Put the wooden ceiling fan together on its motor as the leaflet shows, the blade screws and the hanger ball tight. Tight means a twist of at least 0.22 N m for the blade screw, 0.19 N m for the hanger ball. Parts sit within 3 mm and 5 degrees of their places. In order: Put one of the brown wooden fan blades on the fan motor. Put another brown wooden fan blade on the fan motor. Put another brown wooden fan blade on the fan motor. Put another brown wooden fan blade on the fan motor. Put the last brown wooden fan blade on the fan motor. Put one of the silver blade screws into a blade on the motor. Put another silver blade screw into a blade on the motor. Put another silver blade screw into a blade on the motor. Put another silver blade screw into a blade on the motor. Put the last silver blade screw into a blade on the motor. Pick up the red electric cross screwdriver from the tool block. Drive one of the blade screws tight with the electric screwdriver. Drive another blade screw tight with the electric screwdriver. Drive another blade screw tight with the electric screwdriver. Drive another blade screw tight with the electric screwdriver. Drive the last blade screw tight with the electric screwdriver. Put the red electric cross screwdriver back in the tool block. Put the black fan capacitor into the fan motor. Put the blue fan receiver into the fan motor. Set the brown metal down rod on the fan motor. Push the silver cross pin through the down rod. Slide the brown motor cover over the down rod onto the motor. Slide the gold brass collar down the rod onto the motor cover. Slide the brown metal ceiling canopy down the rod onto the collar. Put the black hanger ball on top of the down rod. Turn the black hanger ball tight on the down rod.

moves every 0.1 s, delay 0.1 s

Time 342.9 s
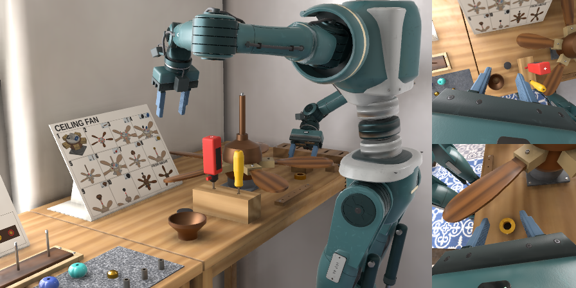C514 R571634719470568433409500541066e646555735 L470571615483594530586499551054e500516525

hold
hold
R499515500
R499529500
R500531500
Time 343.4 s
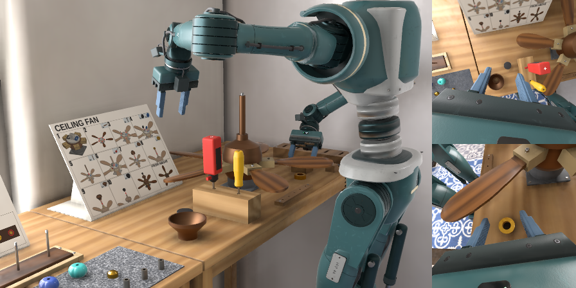C514 R571638719470568433409500541066e646555735 L470571614483594530586499551054e500516525

R500524500
R500514500
hold
hold
hold
R500486500e504489505
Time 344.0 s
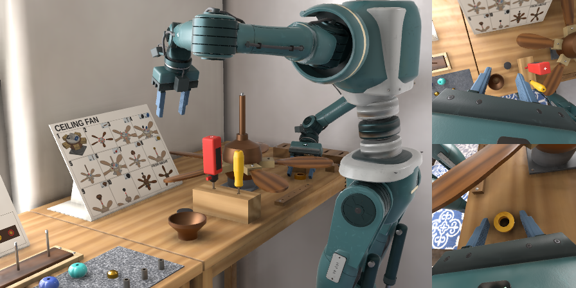C514 R571646719470568433409500541066e641562732 L470571615483594530586499551054e500516525

R500472500e509481508
R501470501
R501475500
R500485500
hold
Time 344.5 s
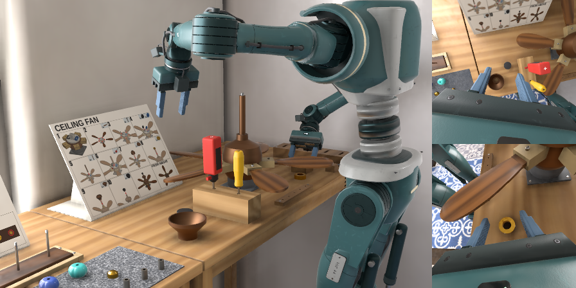C514 R571635719470568433409500541066e646554735 L470571615483594530586499551054e500516525

R500500500499499500500
R500500500
hold
R500503500
R500515499500501500500
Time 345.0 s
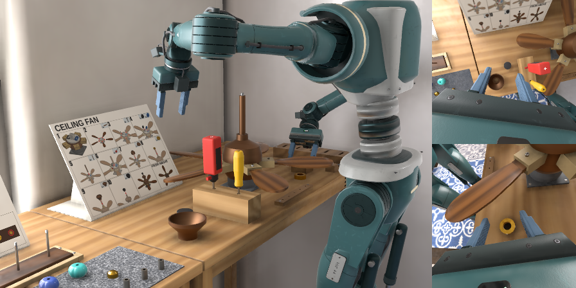C514 R571633719470568433409500540066e646554735 L470571615483594530586499551054e500516525

R499527499
R499529500
R500524500
R501514500501500500500
hold
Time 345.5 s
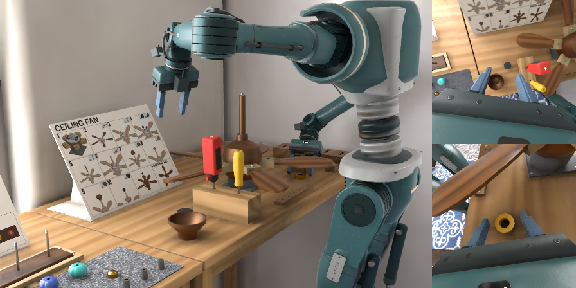C514 R571645719470567432409500541066e642561733 L470571615483594530586499551054e500516525

hold
hold
R500486500
R500472500
R500469501e511479508
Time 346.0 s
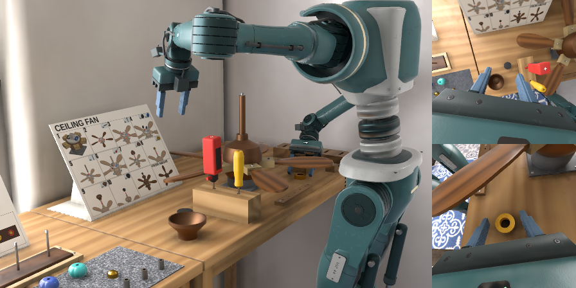C514 R571642719470568433409500541066e642561733 L470571615483594530586499551054e500516525

R501475500
R501485500
hold
hold
hold
R499515499
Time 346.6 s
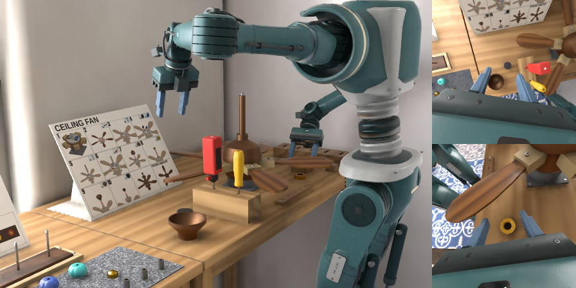C514 R571633719470568433409500541066e646554735 L470571615483594530586499551054e500516525

R499529500
R499532500499500500500
R500525500
R500513499
R500504500
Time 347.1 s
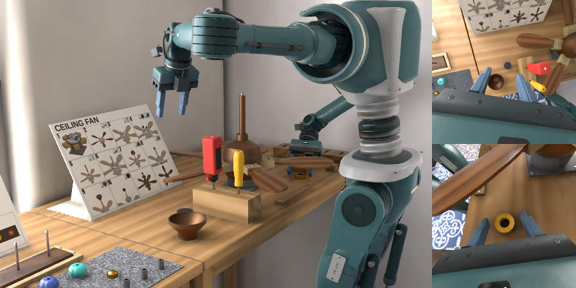C514 R571645719470567432409500541066e642561733 L470571615483594530586499551054e500516525

hold
hold
R500483500
R501468500
R506468499
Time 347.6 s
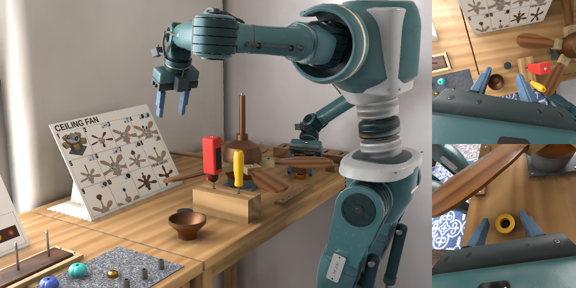C514 R571641719469567433409500541066e642561733 L470571615483594530586499551054e500516525

R510478496
R508489497
hold
hold
hold
hold
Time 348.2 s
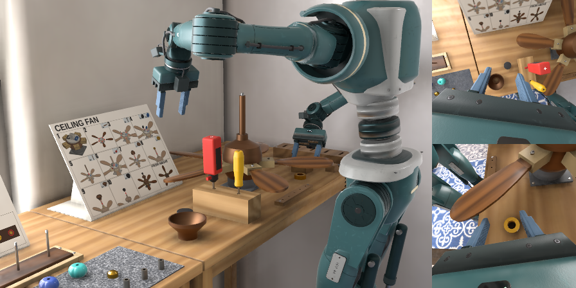C514 R574634718470567433409500541066e649553735 L470571615483594530586499551054e500516525

R495509502e491505501
R490518504501500500500
R492522503
R497522501
R500518500
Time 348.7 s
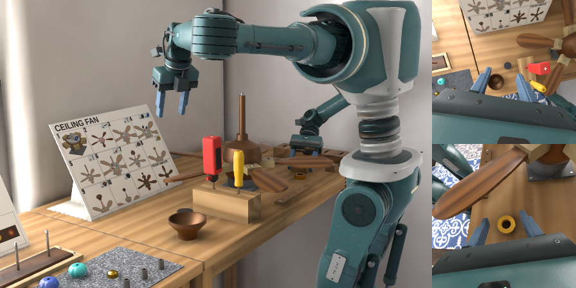C514 R571641719470568433409500541066e644557734 L470571615483594530586499551054e500516525

R500514500
R500509500
hold
hold
hold
R500486501
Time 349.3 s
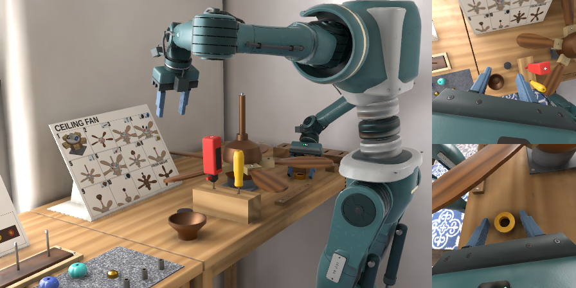C514 R571646719470568433409500541066e641561733 L470571615483594530586499551054e500516525

R500472501
R500469500
R501475499
R501486500
R500495500
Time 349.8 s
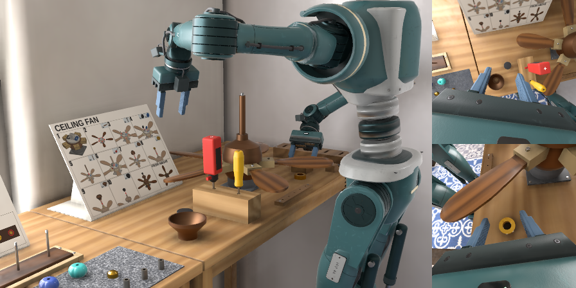C514 R571635719470568434409500541066e646555735 L470571615483594530586499551054e500516525

hold
hold
R499515501499499500500
R499529501
R499531499e486517495
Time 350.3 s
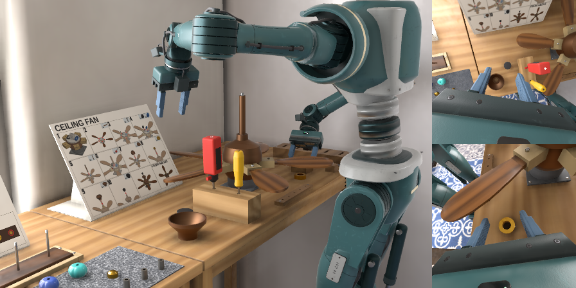C514 R571638719470567432409500541066e646556735 L470571614483594530586499551054e500516525

R500524500
R500513500
R501505500
hold
R500500500
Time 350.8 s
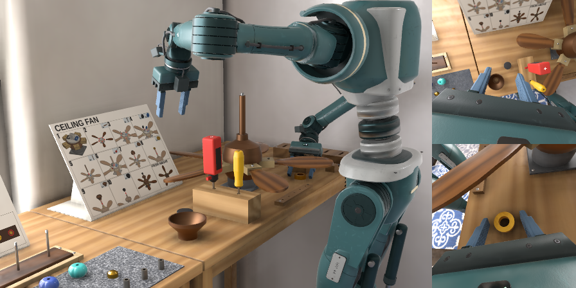C514 R571646719470567432409500541066e641562733 L470571615483594530586499551054e500516525

R500497500
R500486500
R500474500
R500470501
R500475500
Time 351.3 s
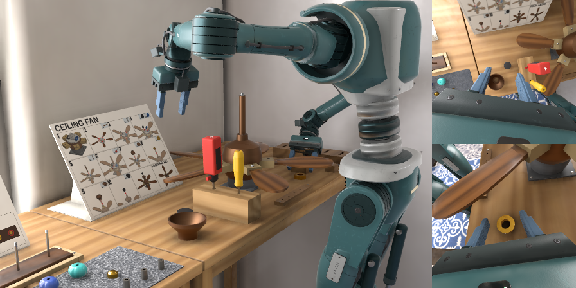C514 R571639719470568433409500541066e643558734 L470571615483594530586499551054e500516525

R500486500
R500495500
hold
hold
R500515500
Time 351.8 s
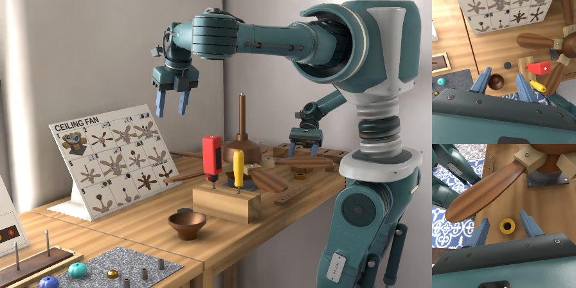C514 R571633719470568433409500541066e646554735 L470571615483594530586499551054e500516525

R500529500
R500531500500501500500
R500524500e490511497
R500513500501500500500
hold
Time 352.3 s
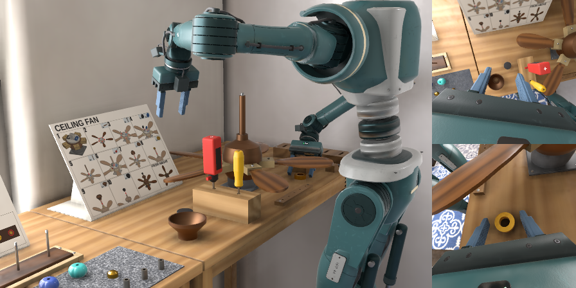C514 R571646719470567433409500541066e642561733 L470571615483594530586499551054e500516525

hold
hold
R500486500
R500473500
R500469501
R500475500
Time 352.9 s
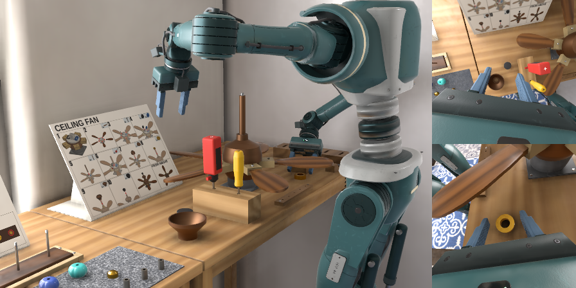C514 R571640719470568433409500541066e644558734 L470571615483594530586499551054e500516525

R500485500
hold
hold
hold
hold
R500515500
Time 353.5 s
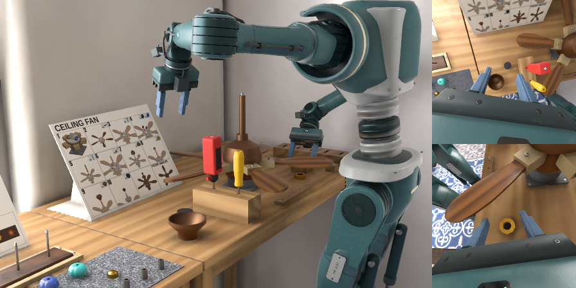C514 R571633719470568433409500541066e646554735 L470571615483594530586499551054e500516525

R500529500
R500531499
R500524500
R500513500
R500505500
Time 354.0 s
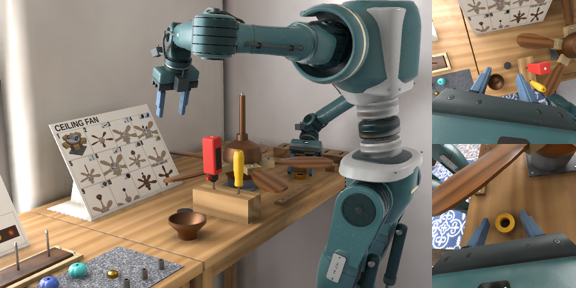C514 R571645719470568433409500541066e642561733 L470571615483594530586499551054e500516525

hold
hold
R500483500
R500467500501499499500
R502467502507494498500e510474510
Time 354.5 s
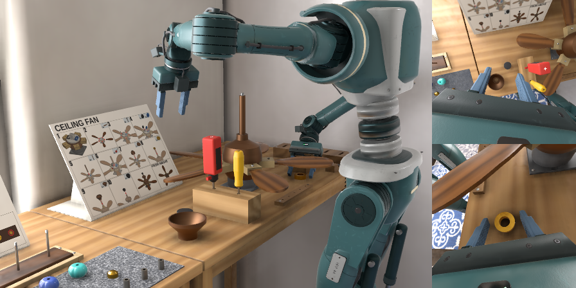C514 R571644719470568433409500541066e643560733 L470571615483594530586499551054e500516525

R503478502512488497500e503478509
R503489502515485496500
R503496502515485495500
R503499503514487496500
R503499503512489497500
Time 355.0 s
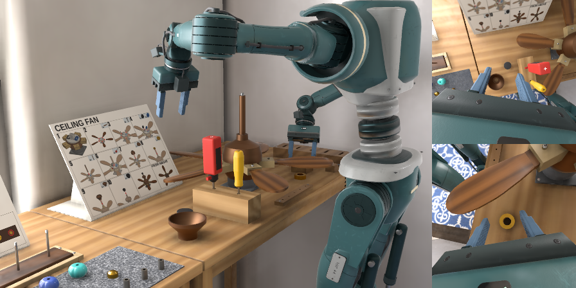C514 R572633720487582445402499522066e644551737 L470571615483594530586499551054e500516525

R503500502509491498500
R501500502507494498500
hold
R500499500
hold
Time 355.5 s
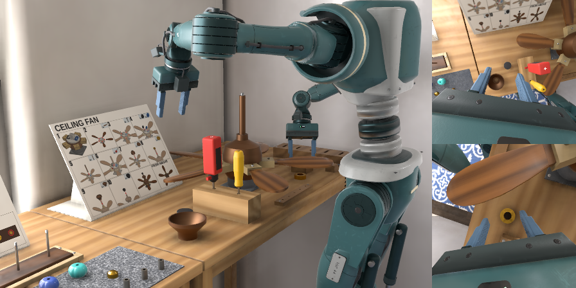C514 R573633721497590457400500508066e642550738 L470571615483594530586499551054e500516525

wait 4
R500501499
hold
hold
hold
R500500499497503501500
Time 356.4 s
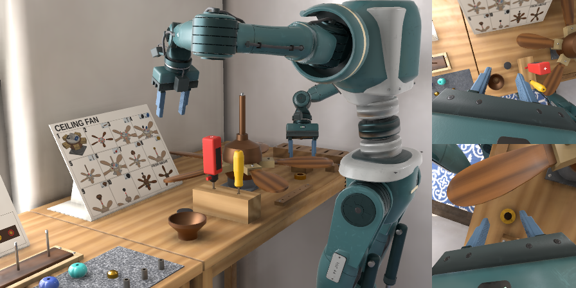C514 R573633721497590457400500508066e642550738 L470571615483594530586499551054e500516525

R499500499493506502500
R498501499489509503500
R497501497487512504500
R497501497486513504500
R497500498487512503500
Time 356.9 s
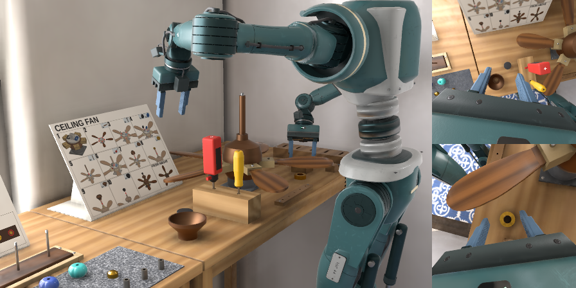C514 R572633720487583445402498521066e644551737 L470571615483594530586499551054e500516525

R497500499489511503500
R497500499491509503500
R498500499493506502500
R499500499494505501500
R499500500497503501500
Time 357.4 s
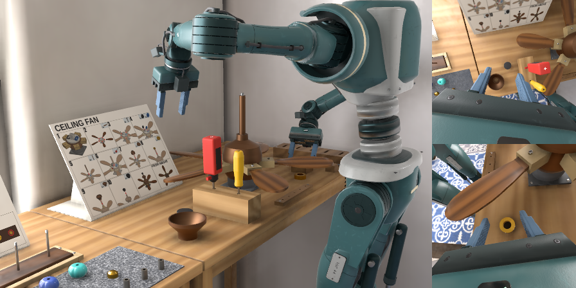C514 R571633719472570434408499538066e646553735 L470571615483594530586499551054e500516525

hold
hold
hold
R501515499
R501529499499500500500
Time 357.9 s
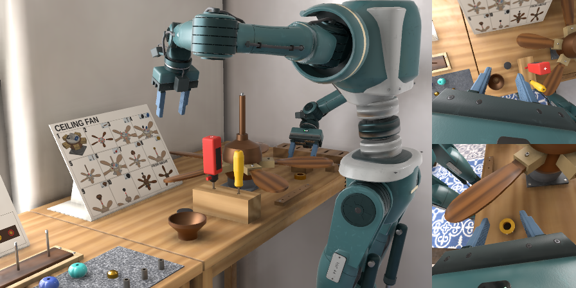C514 R571634719470568433409500541066e646554735 L470571615483594530586499551054e500516525

R500531499e487517495
R500524500
R500513500
hold
hold
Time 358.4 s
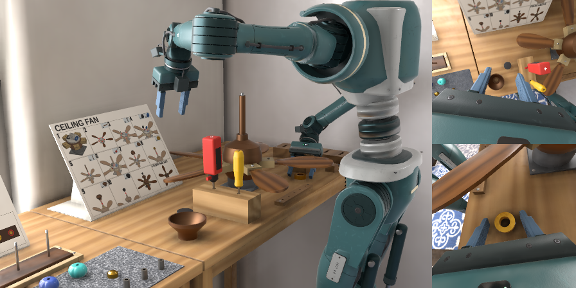C514 R571646719470567432409500541066e641561733 L470571615483594530586499551054e500516525

hold
R500486500
R500473500
R500469501
R500475500
R500485500
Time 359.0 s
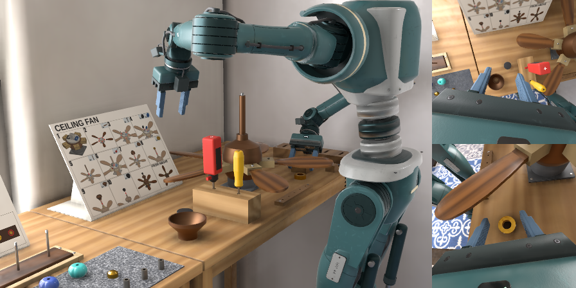C514 R571637719470568433409500541066e645556735 L470571615483594530586499551054e500516525

hold
hold
hold
R499515500
R499529500
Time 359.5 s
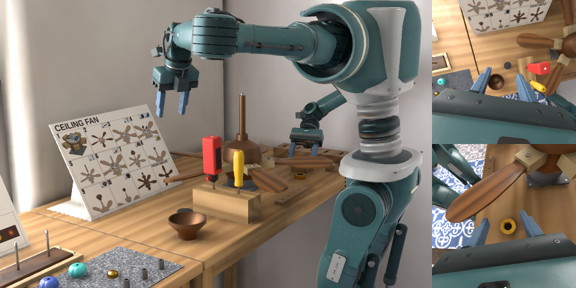C514 R571634719470568433409500541066e646554735 L470571615483594530586499551054e500516525

R499531500
R500524501e489511497
R500514500e493505499
hold
hold
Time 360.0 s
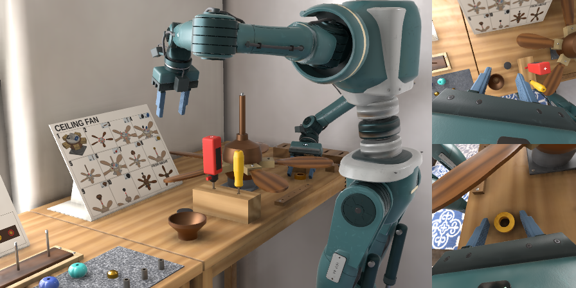C514 R571646719470567432409500541066e641561733 L470571615483594530586499551054e500516525

hold
hold
R500486500
R500472500
R500469501
R500475500
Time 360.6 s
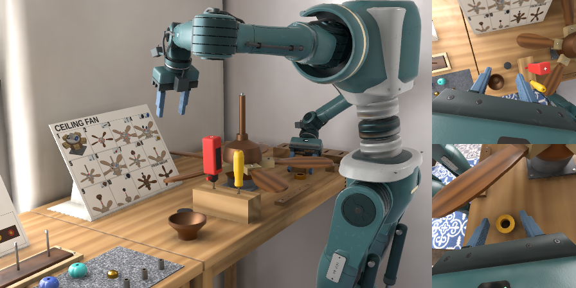C514 R571640719470568433409500541066e643558734 L470571615483594530586499551054e500516525

R500486500500500500500
hold
R500500500
hold
R500502500
R500515500
